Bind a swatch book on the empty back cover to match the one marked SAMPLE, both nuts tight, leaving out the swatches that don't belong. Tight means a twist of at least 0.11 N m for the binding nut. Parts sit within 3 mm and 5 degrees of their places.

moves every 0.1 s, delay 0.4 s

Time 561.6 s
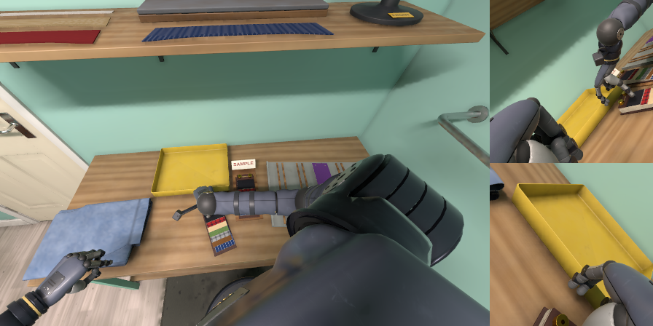C552 R452681335500600500451500587082t515497624i524594625m506594625r490540566l478539559e544621309 L396649274522587544460550423000t521456580i518452625m506456575r490460566l478462560e400606164 E458552

R500500500499454500500t500510500i500488500m500488500
R500499500499458501500t500509500i500495500m500495500
R500499501499465501500t500508500i500495500m500495500
R500499501499470500500t500502500
R500500501499473500500i500498500m500498500
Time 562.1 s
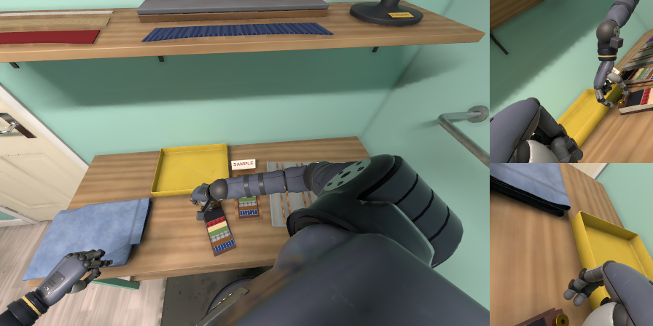C552 R452682335501600500408501539044t515516624i524575625m506576625r490540566l478539559e550610324 L396649274522587544460550423000t521456580i518452625m506456575r490460566l478462560e400606164 E458552

R501500502500474500500t500503500i500498500m500499500
R500499501500473500500t500501500i500499500
R499499499499472500500t500502500i500501500
R499499499499471500500i500501500
R500500499500463500500
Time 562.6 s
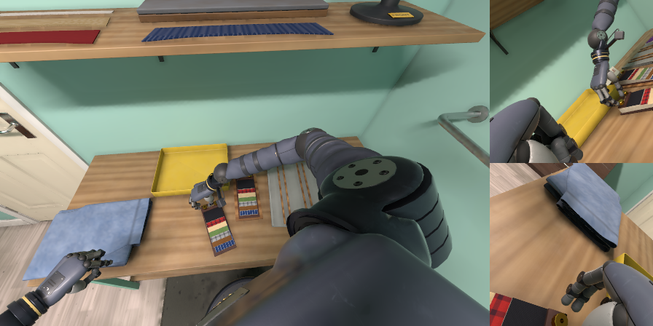C552 R452682336500600500402500481031t515523624i524568625m506569625r490540566l478539559e544593340 L396649274522587544460550423000t521456580i518452625m506456575r490460566l478462560e400606164 E458552

R500500499500455500500
R499499500499452500500
R499499500500454500500e452498496
R499500500500462500500
R500500500500472500500
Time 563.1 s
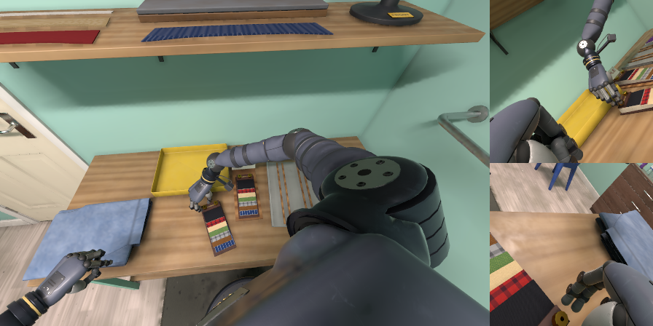C552 R452682336500600500429501429029t515525625i524568625m506569625r490540566l478539559e535594340 L396649274522587544460550423000t521456580i518452625m506456575r490460566l478462560e400606164 E458552

R501500500500485499500
hold
hold
hold
R501506500t500501500
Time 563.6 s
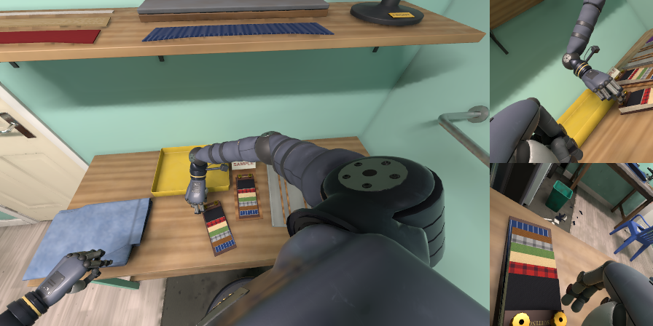C552 R452681335499600499489499401029t515525625i524568625m506569625r490540566l478539559e515594337 L396649274522587544460550423000t521456580i518452625m506456575r490460566l478462560e401606164 E458552

R502511500501500500500t500506499i500497499m500497499r500500499
R502510500t500504500i500496500m500497500r500500501
R501505501t500505500i500496500m500495500r500500501
Rt500503500i500497500
R500500500500502500500t500504500i500495500m500495500
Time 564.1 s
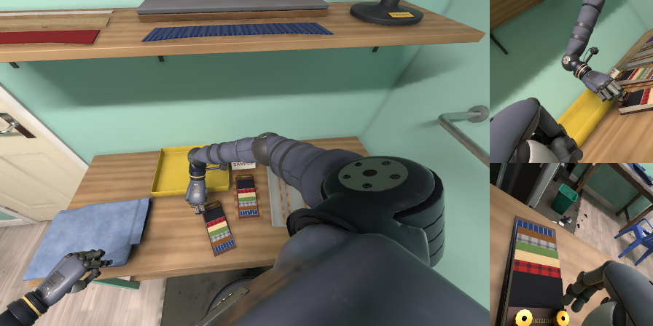C552 R452683336500600500490500400028t515526625i524568625m506568625r490540566l478539559e512594336 L396649274522587544460550423000t521456580i518452625m506456575r490460566l478462560e400606164 E458552

R500500500500510500500t500504500m500495500
R501500500500519500500t500501500i500496500m500499500
R501500500500529500500t500503499i500499499m500499499r500500499
R501500500500537501500t501508497i499497499m500497498r500500497l500501498e540499508
R501500500500540501500t501513496i499496498m500494497l501500497
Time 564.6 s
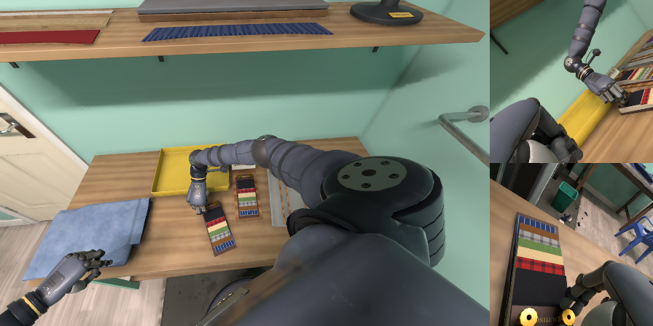C552 R452685336500600500488500401016t515532624i524562625m506562625r490540566l478539559e512596335 L396649274522587544460550423000t521456580i518452625m506456575r490460566l478462560e400606164 E458552

R501499500500541501500i499495498r500500497l501501497
R501499499500540500500i499494498m499493498r500500497l501501497
R501500500500538500500r500500497e526490506
R500500499500534501500t502511497r500500497l500500498
R500499499500529501500r500500497l500500498e513493504
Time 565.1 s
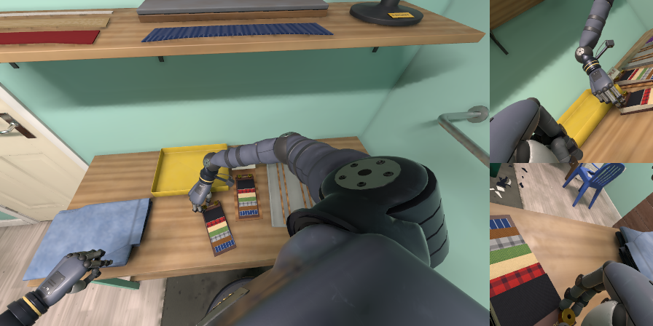C552 R452685336501600500434501425013t515534624i524561625m507562625r490540564l479539557e528596338 L396649274522587544460550423000t521456580i518452625m506456575r490460566l478462560e400606164 E458552

R500499499500525500500t502509497i499495499m500495498l500500498e514504496
R500500499500525500500t502508498i499496499m500496498r500501497l500501498
R500500498500527500500
R500499499500529500500t502510497m500495498l500501499
R500500499500532500500t502511497i499495499r499501499l500501499
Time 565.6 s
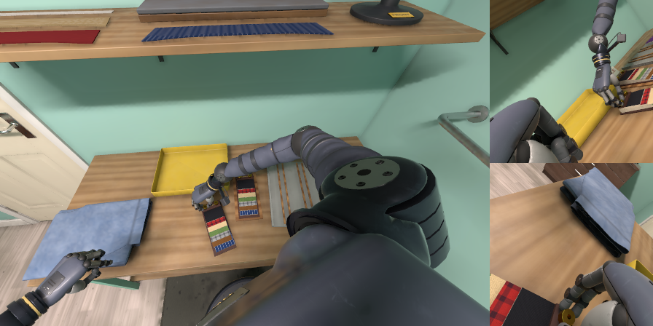C552 R453685336500600500403500478012t515534624i524561625m506561625r490540559l479540553e541592341 L396649274522587544460550423000t521456580i518452625m506456575r490460566l478462560e400606164 E458552

R499500500501537500500i499495498
R500500500501541500500t501512496i499494498m500493497r499501499
R500499500501543500500r500501499
R500500500501543500500
R500500500501542500500
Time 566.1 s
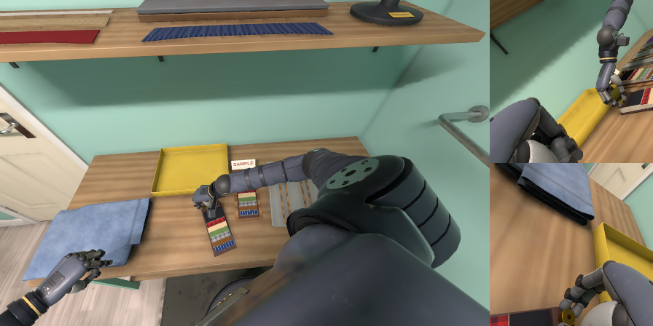C552 R453685335500600499405500530012t515534624i524561625m506561625r490542557l478542551e549604330 L396649274522587544460550423000t521456580i518452625m506456575r490460566l478462560e400606164 E458552

R500500500500542499500e473522467
R499499499500542499500
R499500499500542499500
R499500498500542499500e460508478
R499500499500542499500
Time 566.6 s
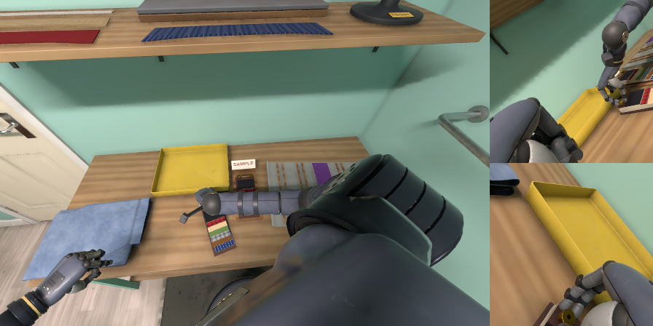C552 R453685335499600500452499588012t515534624i524561625m506561625r490543556l478542551e546621309 L396649274522587544460550423000t521456580i518452625m506456575r490460566l478462560e400606164 E458552

R499499499500541499500
R499500498499536499500e461499487
R499500498499528499500
R500500498500517499500
R500499498500507499500
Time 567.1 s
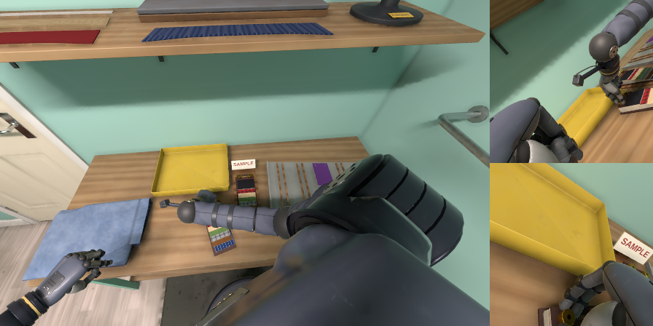C552 R452685335499600501526500597012t515534624i524561625m506561625r490543556l478542551e528627296 L396649274522587544460550423000t521456580i518452625m506456575r490460566l478462560e400606164 E458552

hold
hold
R500500500
hold
hold
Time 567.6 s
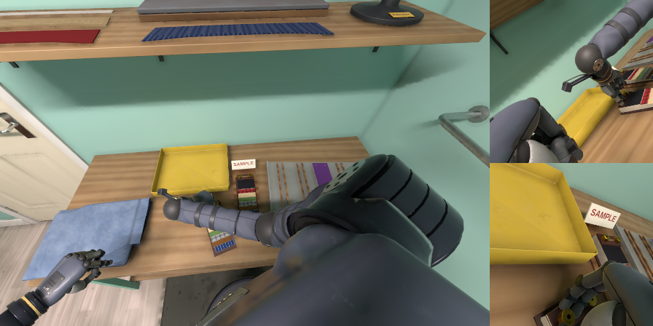C552 R452685335500600501558499582012t515534624i524561625m506561625r490543556l478542551e515627291 L396649274522587544460550423000t521456580i518452625m506456575r490460566l478462560e400606164 E458552

R500499500t502508498i499496499m500495499
R500498501500498500500t500502500i500499500m500499500
R500498500500488500500t500499500i500501500m500501500
R500498500500476500500t500498500i500502500m500502500
R501498500500462500500t500497499i500504499m500503499
R501498500499451500500t500495500i500504500m500504500r500500501e551497525
R502498500499446500500t500492500i500506500m500507499r500497503l500499501
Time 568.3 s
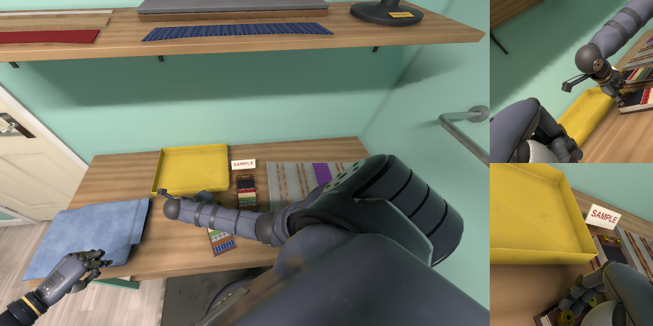C552 R452685335500600500555499583014t515533624i524561625m506561626r490543556l478542551e515626292 L396649274522587544460550423000t521456580i518452625m506456575r490460566l478462560e400606164 E458552

R502498501500445500500m500506500r500498506l501498505e551483538
R501498500500445501500t500496500i500504500r500499504l500499504
R501498500499445501500r500500503l501499506
R500498500499444500500r500500502e525462549
R500499501499446500500r500500502l501499503
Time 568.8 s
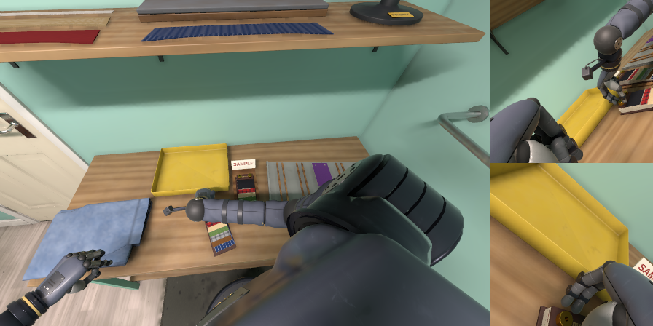C552 R452684335501600500479500598027t515526624i524568625m506568625r490541558l478541552e535626301 L396649274522587544460550423000t521456580i518452625m506456575r490460566l478462560e400606164 E458552

R501500503499455501500r500500502
R501500502499464501500r500500502l500500501
R500500501499468500500r500500502l500500501
R500500502499470500500r500500502
R500500503499473500500
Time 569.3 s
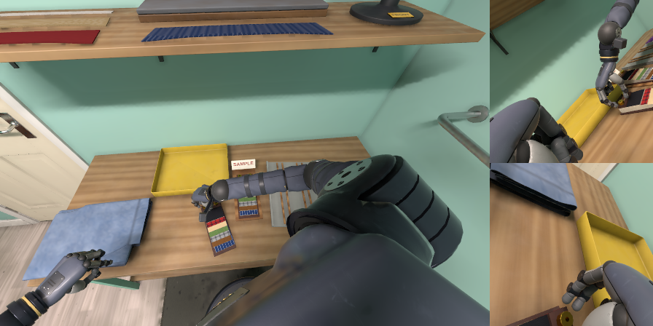C552 R452683335501600501406501535032t515523624i524570625m506571625r490540563l479539559e550609325 L396649274522587544460550423000t521456580i518452625m506456575r490460566l478462560e400606164 E458552

R500500504499476500500
R499500503500476500500
R499500501500474500500
R499501500500466500500e487519489
R499501500499459500500m500499500
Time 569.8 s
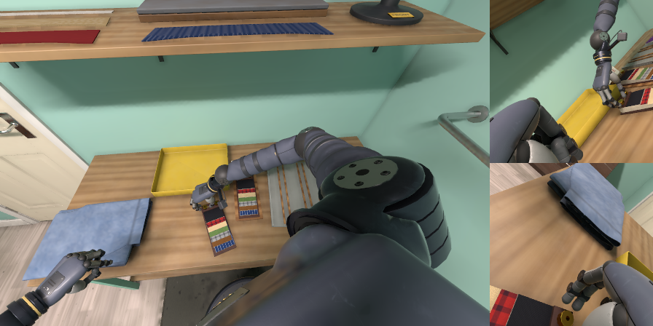C552 R453684335501600501402501480033t515523624i524571625m506571625r490540566l479539560e543593340 L396649274522587544460550423000t521456580i518452625m506456575r490460566l478462560e400606164 E458552

R500502499499452500500t500504500i500496500m500495500
R498501501500448500500
R498501501500452500500t500504500i500496500m500495500
R499501500500463500500t500504500i500496500m500495500
R500501500501477499500i500496500m500495500
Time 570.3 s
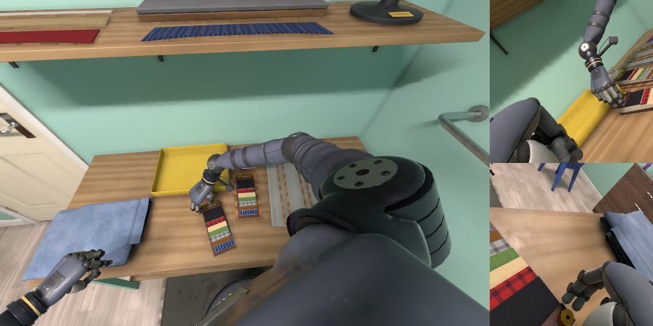C552 R452684336500600500431500428032t515523624i524570625m506570625r490540566l479539560e534596339 L395649274522587544460550423000t521456580i518452625m506456575r490460566l478462560e400606164 E458552

R501500501t500504500i500496500m500495500
R501500501500504500500t500504500i500496500m500495500
R501500501500514500500i500496500m500495500
R501500501500525500500t500499500i500498500m500500499e527500507
R501500501500535500500t501504499m500497498
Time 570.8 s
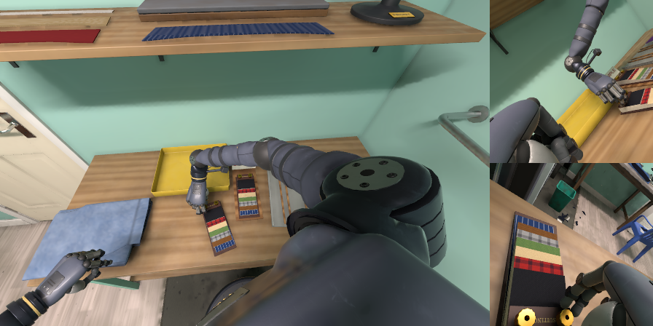C552 R452685336500600500489500401018t515529624i524563625m506562625r490540566l479539560e513597335 L396649274522587544460550423000t521456580i518452625m506456575r490460566l478462560e400606164 E458552

R502500501500540500500t502510497i499497498m500496497r500500497l500500498
R501500500500542500500t501513497i498494498m500493498l501500497
R501500500501542500500t501511497r500500497e538496504
R501499500501541500500r500500497l501501497
R501500500500537501500m499493497r500500497
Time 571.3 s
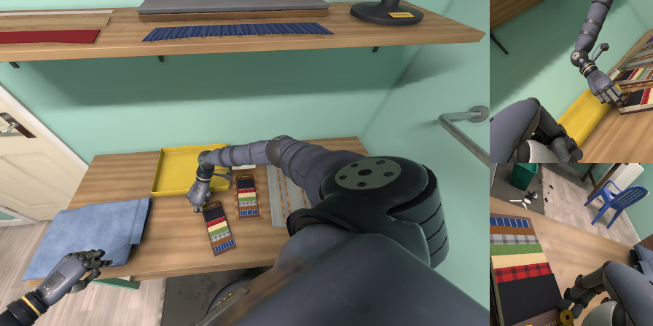C552 R452685336500600500451500413014t515532624i524561626m506560625r490540566l479539560e523598337 L396649274522587544460550423000t521456580i518452625m506456575r490460566l478462560e400606164 E458552

R500500499500532501500r500500497l500500498
R500500499500529501500r500500497l500500498e515501497
R500500499500528501500l500500498
R500499498500528501500r500501498l500501498
R500499498500529500500l500501498
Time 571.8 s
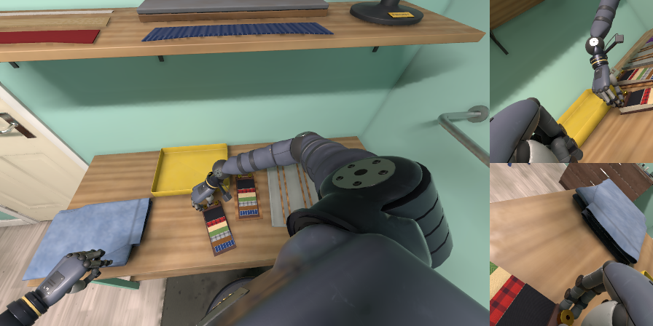C552 R453685336501600500406501467012t515533624i523560625m506559625r490540561l479540555e540596339 L396649274522587544460550423000t521456580i518452625m506456575r490460566l478462560e400606164 E458552

R499500499500533500500r499501499
R499500500500538500500
R500499500501542500500t501512496r500501499l500501499
R500500500501543500500
R499500500501543500500
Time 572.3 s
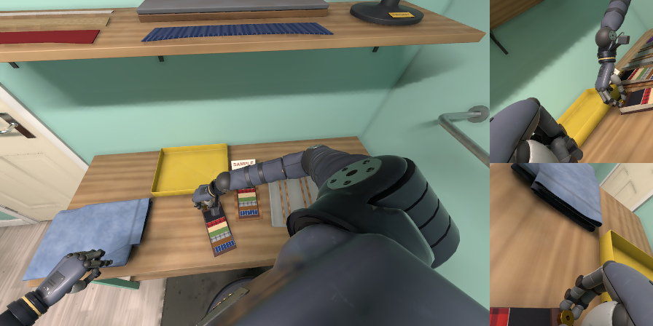C552 R453685335500600500402500518012t514532624i523560625m506559625r490541558l479541552e549602332 L396649274522587544460550423000t521456580i518452625m506456575r490460566l478462560e400606164 E458552

R499499500500542499500i500496499r499501499e477525463
R499499499500542499500
R499500499500542499500
R499500499500542499500e462512471
R499499499500542499500
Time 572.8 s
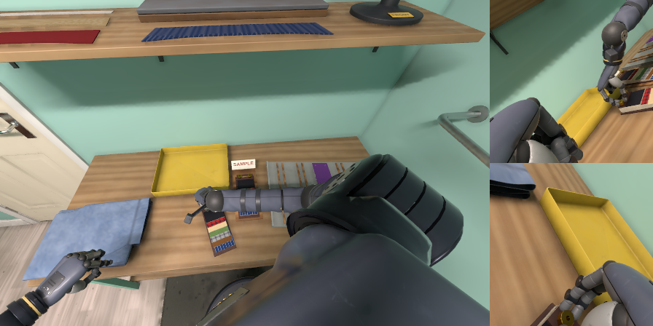C552 R452685335499600500441500581012t514532624i523560625m506559625r490542556l478542551e548620310 L396649274522587544460550423000t521456580i518452625m506456575r490460566l478462560e400606164 E458552

R499499499500542499500
R499500499500542499500
R499500499500537499500
R499500498500529499500
R499500498499518499500
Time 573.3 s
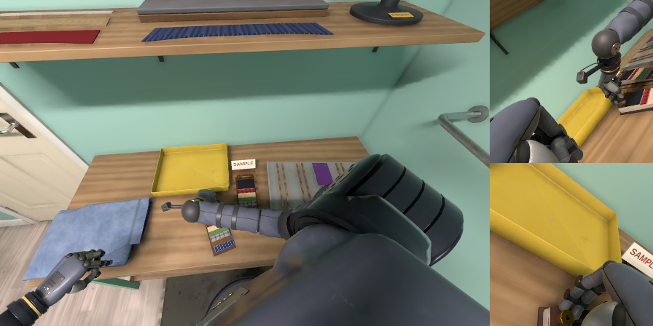C552 R452685335499600500513500599012t514533624i524560625m506559625r490542556l478542551e531628294 L396649274522587544460550423000t521456580i518452625m506456575r490460566l478462560e400606164 E458552

Re492498502
Rt501508498m500495498r500501500
R501499500500500500500t501506499i499497499
hold
R500500499t501507498m500496498
